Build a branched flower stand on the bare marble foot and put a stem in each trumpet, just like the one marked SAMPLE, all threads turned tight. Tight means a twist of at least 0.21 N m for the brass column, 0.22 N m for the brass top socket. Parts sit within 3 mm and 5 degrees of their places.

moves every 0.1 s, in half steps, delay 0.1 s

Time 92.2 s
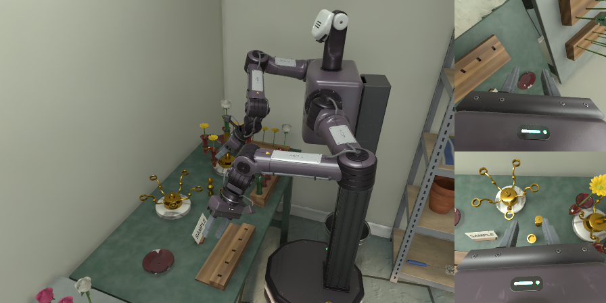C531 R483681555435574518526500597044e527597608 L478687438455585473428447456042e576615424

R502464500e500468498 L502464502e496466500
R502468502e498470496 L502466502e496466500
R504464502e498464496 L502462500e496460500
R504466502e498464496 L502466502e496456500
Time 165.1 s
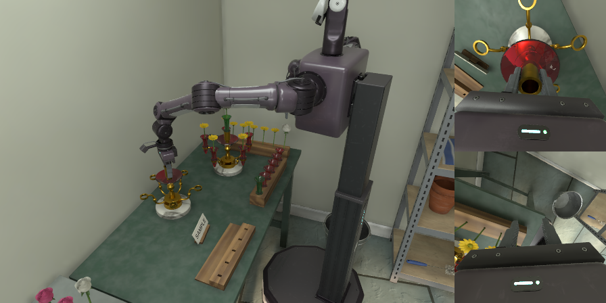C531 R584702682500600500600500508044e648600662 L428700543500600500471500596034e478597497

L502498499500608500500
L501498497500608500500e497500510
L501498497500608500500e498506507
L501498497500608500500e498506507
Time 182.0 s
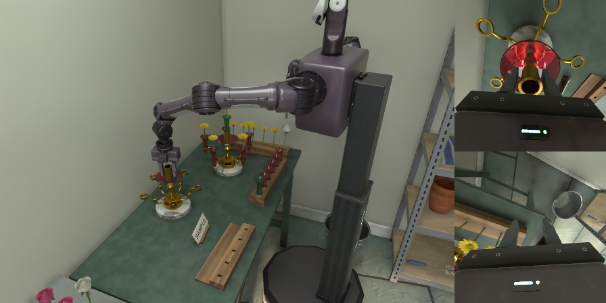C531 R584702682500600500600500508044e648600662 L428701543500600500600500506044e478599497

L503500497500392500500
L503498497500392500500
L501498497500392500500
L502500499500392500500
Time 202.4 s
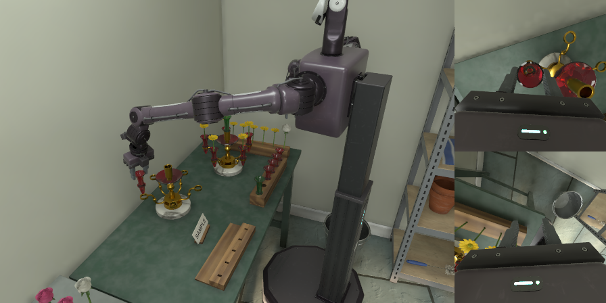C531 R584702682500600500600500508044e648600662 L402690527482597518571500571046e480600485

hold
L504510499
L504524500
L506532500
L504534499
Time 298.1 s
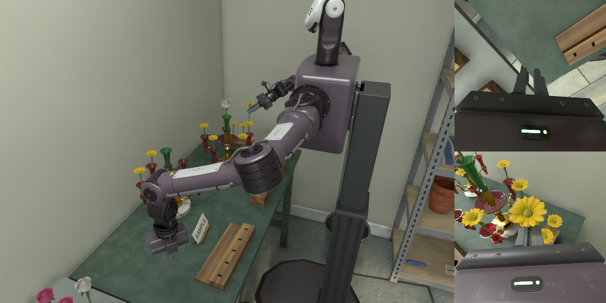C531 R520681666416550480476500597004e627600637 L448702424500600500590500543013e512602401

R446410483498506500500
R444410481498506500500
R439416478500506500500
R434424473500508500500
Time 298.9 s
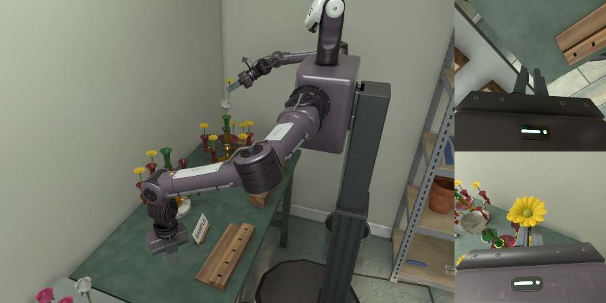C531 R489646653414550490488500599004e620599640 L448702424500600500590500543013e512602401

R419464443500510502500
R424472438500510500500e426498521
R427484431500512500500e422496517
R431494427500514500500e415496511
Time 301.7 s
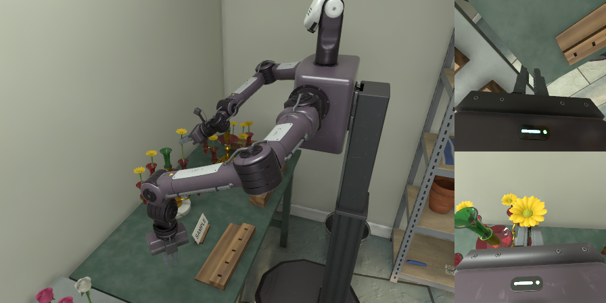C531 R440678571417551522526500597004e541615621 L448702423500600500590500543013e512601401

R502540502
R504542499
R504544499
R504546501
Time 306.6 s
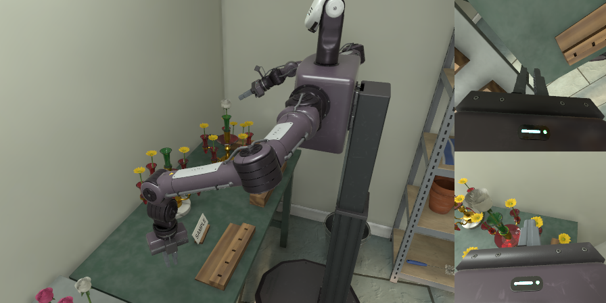C531 R510662651414551505506500600000e640600629 L448702424500600500590500543013e511601401

R531588541500498502500
R532590543500498502524
R532590543500496500500
R532590543
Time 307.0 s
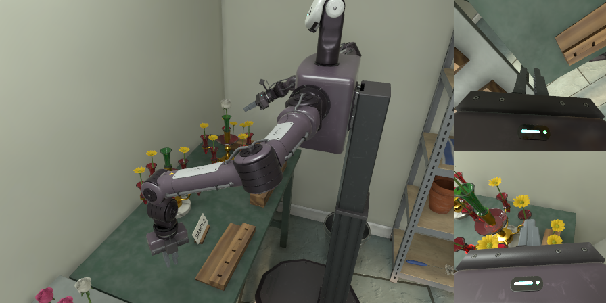C531 R517682660414551503503500600000e633600634 L448702424500600500590500543013e511601401

R530590544500498500500
R529588542500498502500
R529588540e420532528
R524584536502498500500e426548519
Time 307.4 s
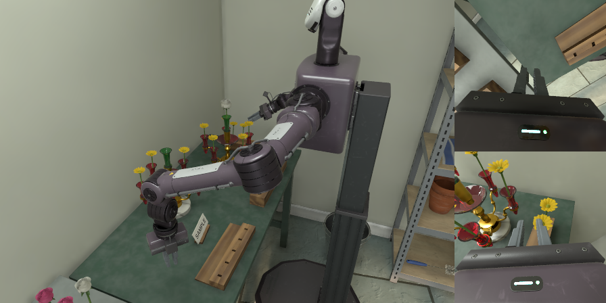C531 R523702670413550501501501600024e618604641 L448702424500600500590500543013e511601401

R511570527
R496554515500500500500
R481534507
R476522502
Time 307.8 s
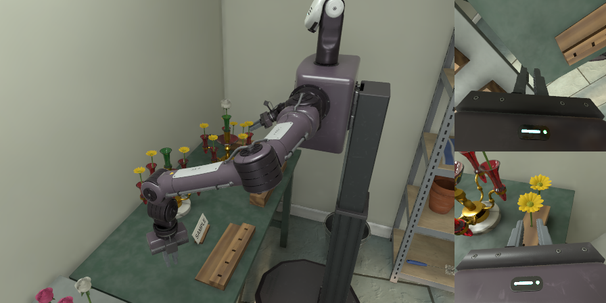C531 R523714674414550500500500600024e608613642 L448702424500600500590500543013e511601401

R486510500
hold
hold
hold
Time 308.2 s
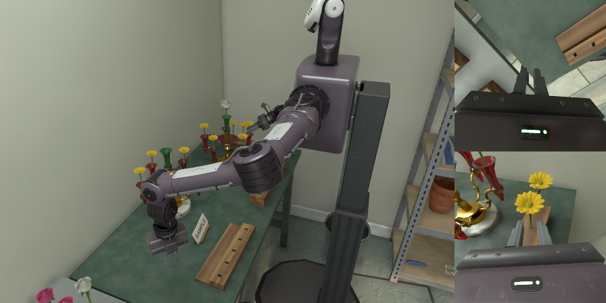C531 R520716674414550500500500600024e604616642 L448702424500600500590500543013e512601401

hold
R489504498
R477510498
R473514498
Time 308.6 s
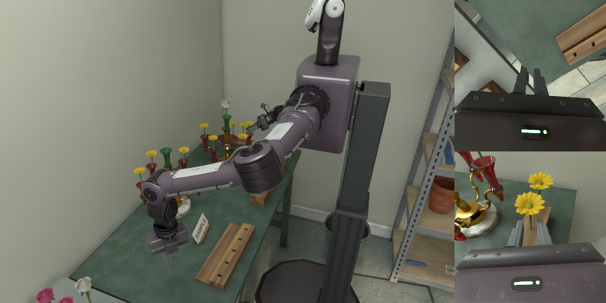C531 R518718674414550500500500600024e602618642 L448702424500600500590500543013e511601401

R475514498
R479512497
R484510499
R490504500
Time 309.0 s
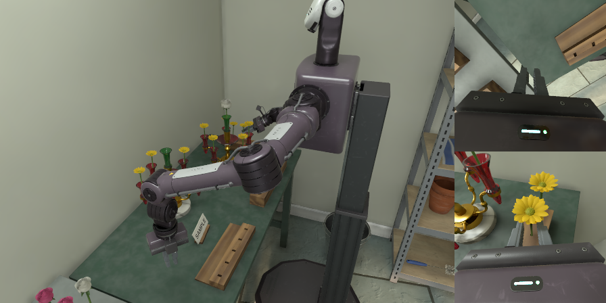C531 R513721674414550500500500600024e598621641 L448702424500600500590500543013e512601401

hold
hold
R502498498500500502483
hold
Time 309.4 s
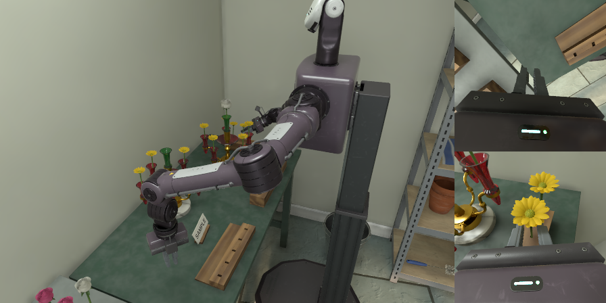C531 R512721674414550500500500600024e598621641 L448702424500600500590500543013e512601401

hold
hold
hold
hold
R502496500
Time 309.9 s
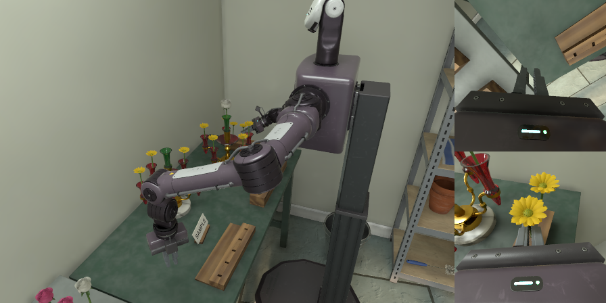C531 R512721674413550500500500600005e598622641 L448702424500600500590500543013e512601401

R502478502
R502456502
R502444500
R502442498
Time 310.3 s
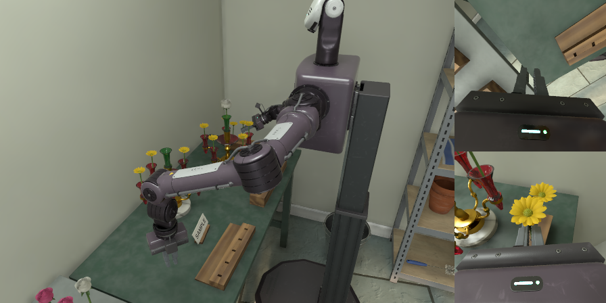C531 R512713674413550501501500600005e603615642 L448702424500600500590500543013e512601401

R499440496
R497436496
R488424492
R480410487500498500500
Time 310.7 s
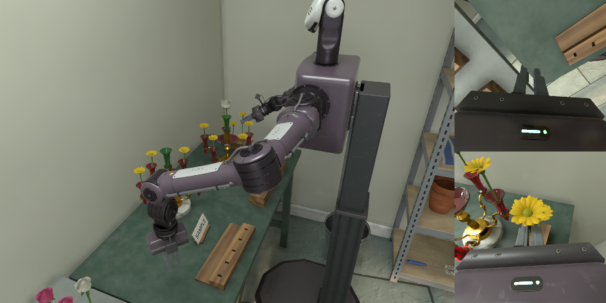C531 R511698673413550501501500600004e612606642 L448702424500600500590500543013e512601401

R475402484
R473400482
R470400481498498500500
R468400479
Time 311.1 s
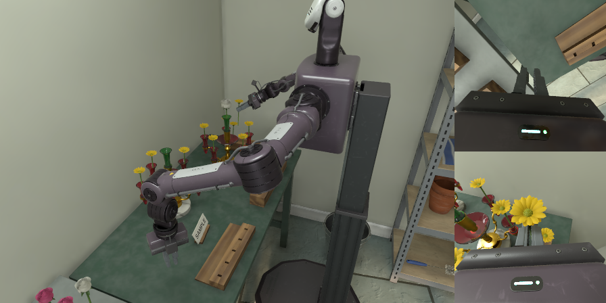C531 R504676669413550500500500600004e623601639 L448702424500600500590500543013e511601401

R466400479500498500500
R466402477
R458410469500498500500
R446420458500496500500
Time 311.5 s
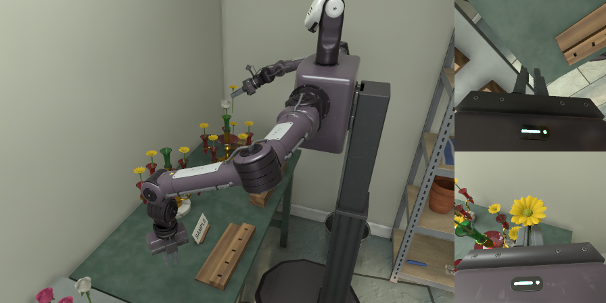C531 R496655664413550499498500600004e625599638 L448702424500600500590500543013e511601401

R435436450500496500500
R427450443500496500500
R424460438500496500500
R424464436500496500500e432492518 Le496502503
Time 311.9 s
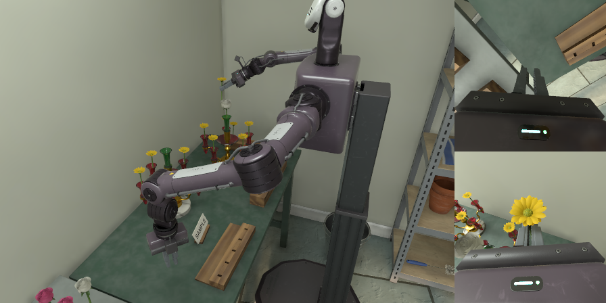C531 R479643651413550496495500600004e614600642 L448702424500600500590500543013e511601401

R427472431500496500500
R431480427500496500500
R436494422500496500500
R435496418500496502500
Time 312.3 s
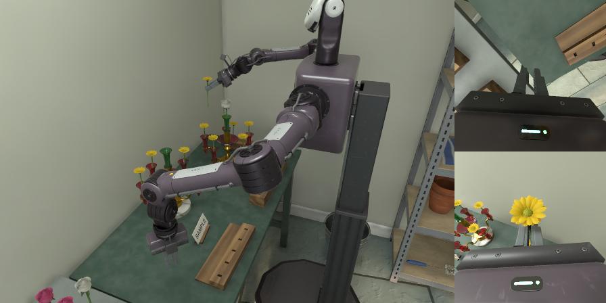C531 R465639637414550493492500600004e603598644 L448702423500600500590500543013e512601401

R439498415500496502500e421494499
R442500412500496500500e418494496
R448498409500496500500e421498491
R454500408500496500500e425496487
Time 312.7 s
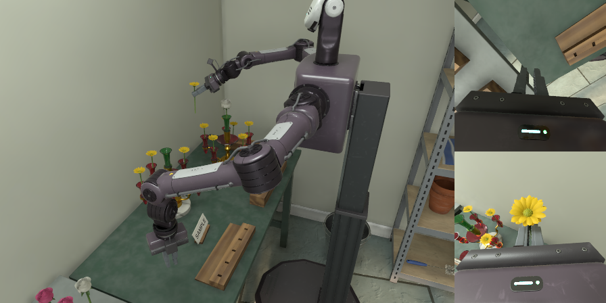C531 R449640615414550490489500599004e582597644 L448702423500600500590500543013e512601401

R459496405500496502500
R465498403500496500500
R471500400500494500500
R475498399
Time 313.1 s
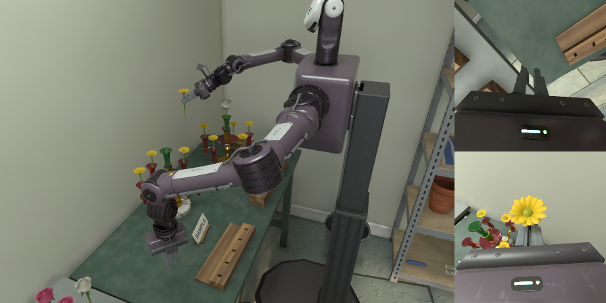C531 R440640593414550487485500599004e566597639 L448702423500600500590500543013e512601401

R477500399500496500500
R477500399498494500500e427496464
R478500398
R482498397500496502500
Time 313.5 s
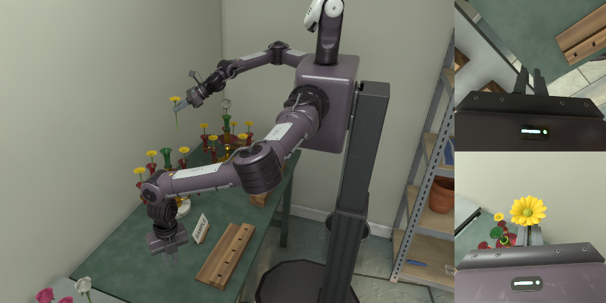C531 R434640570415550484482500598004e551596631 L448702423500600500590500543013e512601401

R488498396500494500500
R494498395500496500500
R499500397500496500500
R501504396
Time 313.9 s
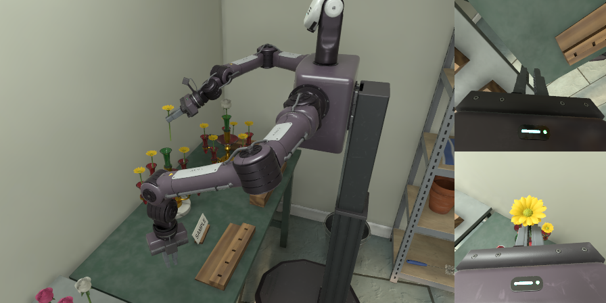C531 R432640547416550481478500598004e538597620 L448702423500600500590500543013e512601401

R506520404500496502500e453508441
R509542413
R511564425500498500500
R513576433500496500500
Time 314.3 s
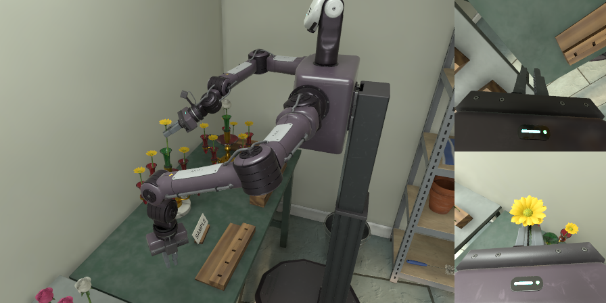C531 R432647528416550480477500597004e531599611 L448702423500600500590500543013e512601401

R512578439
R511574445498498500500
R509564460
R508550476
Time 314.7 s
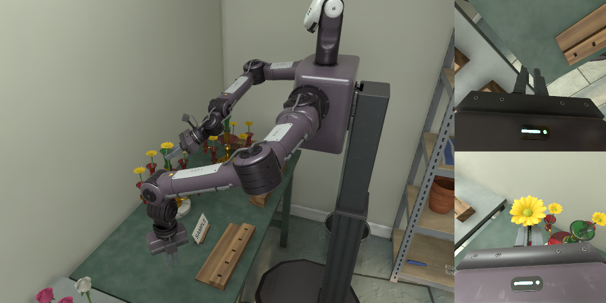C531 R434666514416550478475500597004e525609599 L448702423500600500590500543013e512601401

R506542489
R504534497
R504518501
R504504501
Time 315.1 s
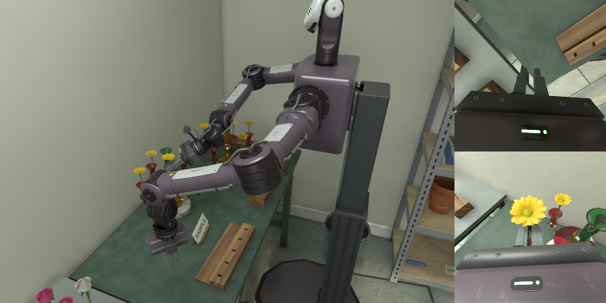C531 R434674513416550478475500597004e525612596 L448702423500600500590500543013e512601401

hold
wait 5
R504512501
R504530501
R504538501
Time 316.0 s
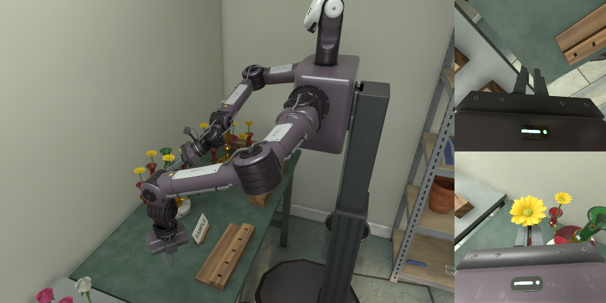C531 R434675513416550478475500597004e525613596 L448702423500600500590500543013e512601401

R502540502
R502544502
R504544501
R506544501
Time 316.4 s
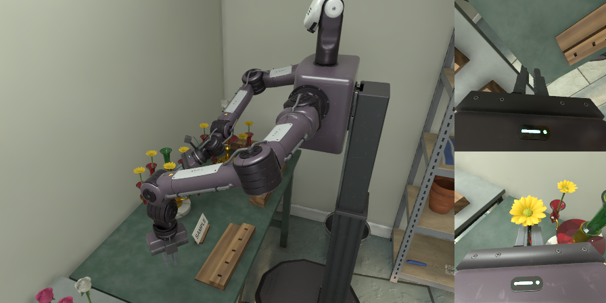C531 R434685513416550478475500597004e525617593 L448702423500600500590500543013e512601401

R505544503
R504536501
R504526501
R505520503
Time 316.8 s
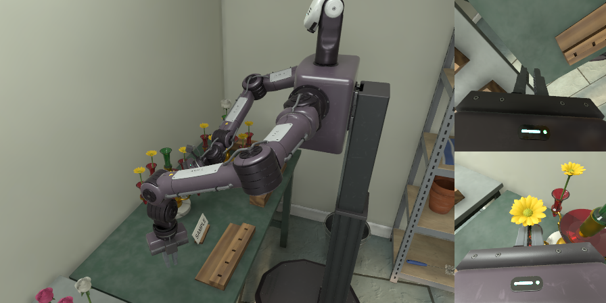C531 R435694513416550478475501597004e525621590 L448702423500600500590500543013e512601401

R504516501
R504508501
hold
hold
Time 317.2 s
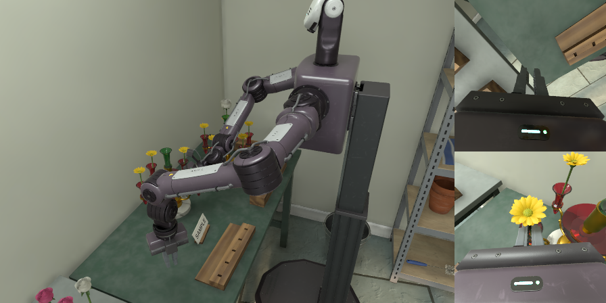C531 R435698513416550478475500597004e525623589 L448702423500600500590500543013e512601401

hold
R502498500502500500508
hold
hold
hold
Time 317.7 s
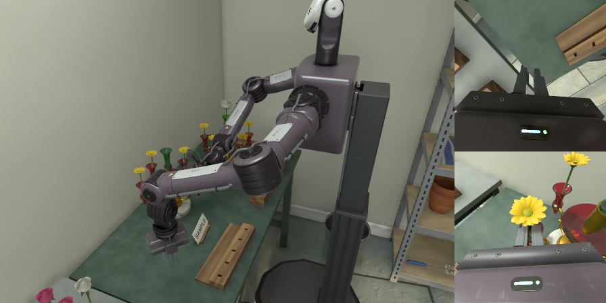C531 R435698513416550478475500597004e525623588 L448702423500600500590500543013e512601401

hold
hold
R511492504
R528482509
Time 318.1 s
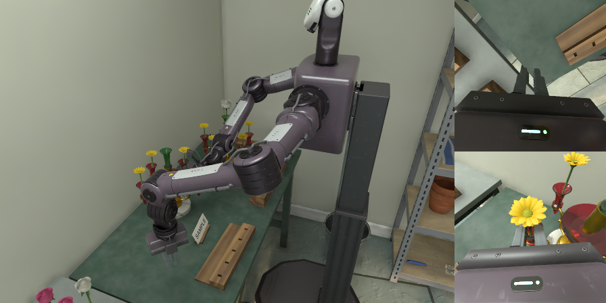C531 R435698513416550478475500597012e525623589 L448702423500600500590500543013e512601401

R545474513
R553468515
R554464521498500500512
R550462532
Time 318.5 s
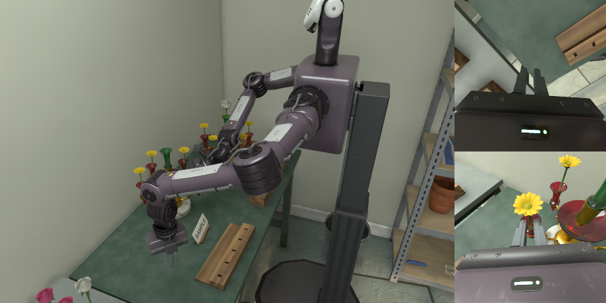C531 R444692516416550478474500597012e527618599 L448702423500600500590500543013e512601401

R543460547500502500487e517466552
R538454569502504500500e525458561
R537450583500506500500
R535448587500508500500
